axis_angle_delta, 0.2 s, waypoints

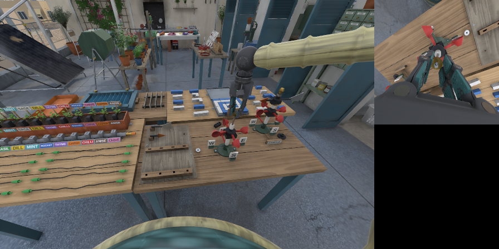R 664 -232 293, -5 -4 -100, 61 79 -6, 23. Base. Camera 134 -1 677, 75 0 -66, 1 -100 0

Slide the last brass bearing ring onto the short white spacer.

position: 0.1 0.2 -1.0; rotation: -1.00 0.02 0.00 0.5; gripper: 2.1
base: 0.0 0.0 0.0
